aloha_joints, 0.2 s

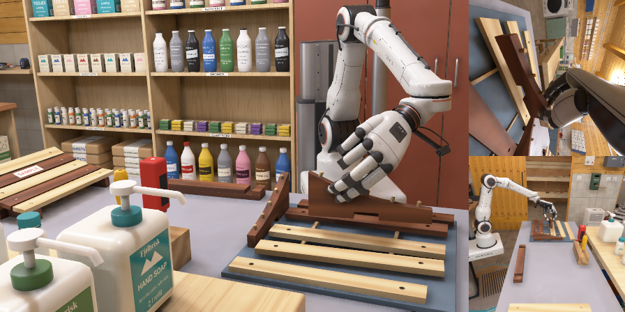R joints -12 11 106 -90 72 27, 631 -112 130, -17 -74 -65, 96 -27 6, 14, tips 22 47 176, 34 83 178, 8 82 178, -14 60 80, -31 60 73. Torso joints 336. Base. Camera 1628 -311 483, -96 -2 -26, -1 100 -4
[-0.204, 0.196, 1.853, -1.571, 1.262, 0.476, 0.10, 0.022, 0.047, 0.176, 0.034, 0.083, 0.178, 0.008, 0.082, 0.178, -0.014, 0.060, 0.080, -0.031, 0.060, 0.073, 0.336, 0.000, 0.000, 0.000]

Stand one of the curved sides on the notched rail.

[-0.126, 0.069, 1.975, -1.589, 1.026, 0.495, 0.00, 0.024, 0.075, 0.166, 0.031, 0.070, 0.174, 0.008, 0.069, 0.172, -0.015, 0.062, 0.079, -0.031, 0.060, 0.072, 0.336, 0.000, 0.000, 0.000]
